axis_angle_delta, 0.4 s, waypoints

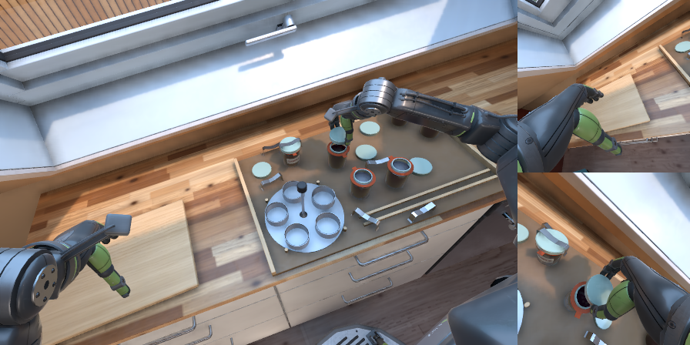R 572 -298 133, 1 0 -100, 96 -27 1, 61, tips 15 8 124, 24 84 125, 6 84 125, -10 42 56, -22 41 51. L 462 336 307, 0 0 -100, -100 0 0, 96, tips 15 12 123, 21 -106 124, 4 -106 125, -13 -107 122, -28 -104 102. Base. Camera 149 156 720, 60 -23 -77, -53 -84 -16

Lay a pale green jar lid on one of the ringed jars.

right position: -0.3 0.0 -0.1; rotation: 0.64 0.51 0.58 0.8; gripper: 4.6; thumb: 0.1 1.8 -0.1; index: -0.1 -0.9 0.0; middle: 0.0 -0.7 -0.1; ring: 0.0 0.0 0.0; little: 0.0 0.0 0.0
left position: 0.1 0.1 -0.1; rotation: 0.04 1.00 -0.08 0.1; thumb: 0.0 0.0 0.0
base: 0.0 0.0 0.0
